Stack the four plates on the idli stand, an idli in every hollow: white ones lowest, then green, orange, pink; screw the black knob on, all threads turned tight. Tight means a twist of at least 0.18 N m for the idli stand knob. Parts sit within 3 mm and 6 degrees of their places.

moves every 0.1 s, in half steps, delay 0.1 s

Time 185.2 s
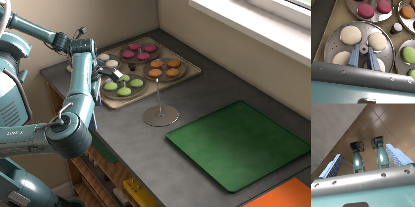C534 R436711554500600499498499400110e433671480 L418757718559571538555499416019e326672681

L541436443500500500500
L553446427
L557458420
L560464417
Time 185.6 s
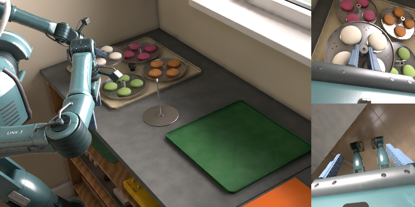C534 R436711553500600499498499400110e433671480 L427742705559571539555500416019e328668681

L560466417
L561466415
L558466416498502499500
L558466416
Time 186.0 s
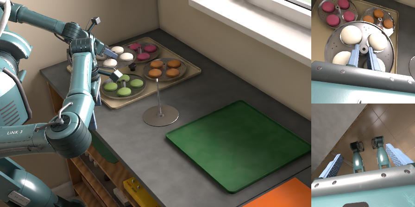C534 R436711554500600499498499400110e433671480 L440734686559571539555501416019e340674686

L558466418
L558466416
L558464416
L558466416498500499500
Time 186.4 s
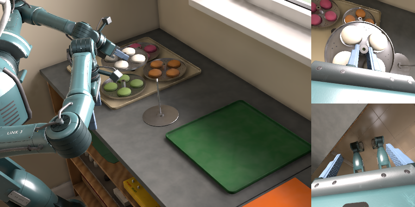C534 R436711554500600499498499400110e433671480 L452727668559571538554500416019e360683690

L561468415
L561474415
L561482413
L561494413e614522456
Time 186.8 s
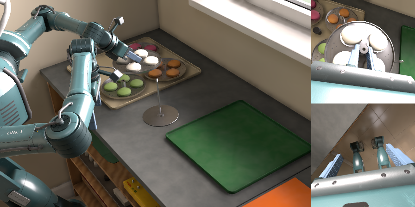C534 R436711554500600499498499400110e433671480 L464721652559571538554500416019e381689687

L559502413500502500500
L552504425
L542506439
L531504457
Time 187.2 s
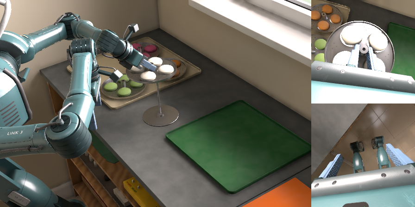C534 R436711553500600499498499400110e433671480 L476720634559571538554500416019e404694676

L521502470
L510502486
hold
L498500499
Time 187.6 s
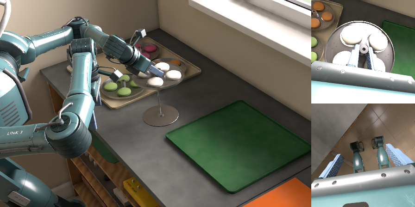C534 R436711553500600499498499400110e433671480 L481721627560571538554500416019e411696670

L498500499
hold
hold
hold
L496498501
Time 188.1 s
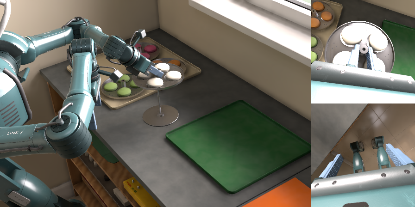C534 R436711554500600499498499400110e433671480 L481722627560571538554500416019e411696670

L489496501
L489498501
L494502500
L498508499
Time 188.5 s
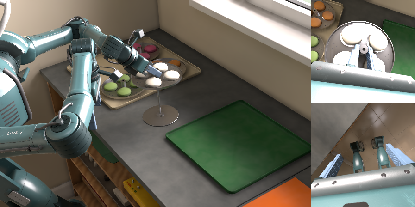C534 R436711553500600499498499400110e433671480 L479722627560571538554500416019e410696671

L500510500
L500510500
L500510500
L500510500
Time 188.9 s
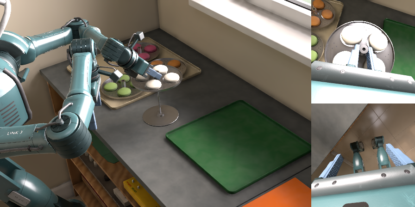C534 R436711553500600499498499400110e433671480 L479724627560571538554500416019e409697671

L500510500
L498510499
L498508499
L500504500
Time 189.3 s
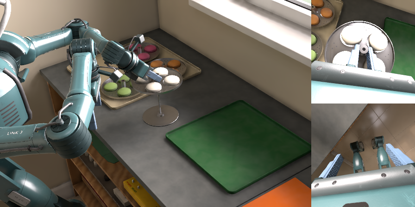C534 R436711553500600499498499400110e433671480 L479727627560571538554500416019e409698671

hold
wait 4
L501496498
hold
hold
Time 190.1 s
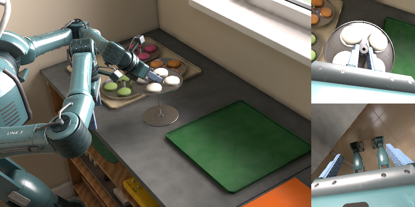C534 R436711554500600499498499400110e433671480 L479727627560571538554500416019e409698671

L498522499
L498546499
L500568500
L500582500
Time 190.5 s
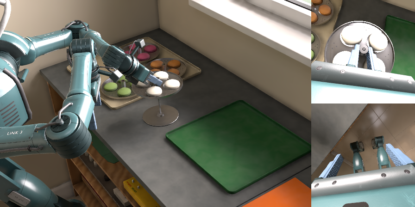C534 R436711554500600499498499400110e433671480 L479733627560571538554500416019e408701671

L498588501
L498584501
L500568500
L500552500e500512494
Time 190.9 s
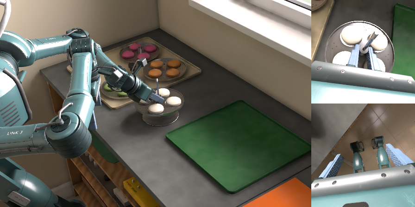C534 R436711554500600500498499400110e433671480 L479750627560571538553500415019e407707671

L498532499
L498518499
L498508499
hold
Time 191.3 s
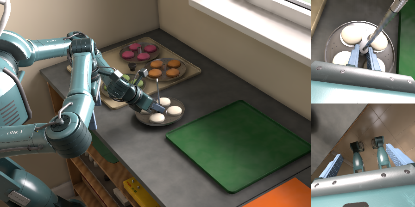C534 R436711553500600500498500400110e433671480 L479758627560570538553499415019e406709670

hold
L500500500500500500500
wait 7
L500500500500500500513
hold
hold
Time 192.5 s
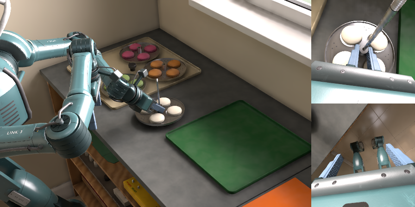C534 R436711553500600500498499400110e433671480 L479758627560570538553500416027e406709670

hold
L497496497
L484486489499500502500
L470472488
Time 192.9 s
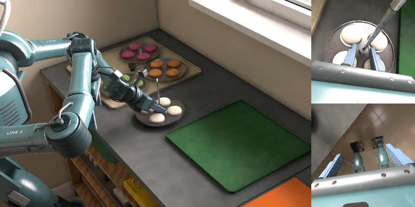C534 R436711553500600499498499400110e433671480 L479758627560570538553500415032e406709670

L451460503499496502500
L441456527500494500500
L443474563500490500500
L448492591502488501500
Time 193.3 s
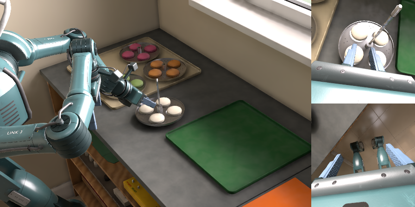C534 R436711553500600500498500400110e433671480 L468749630559571539556499417032e399705677

L452500601502486501500
L451502603500484500500
L451502603500482500500
L450506600499482502500
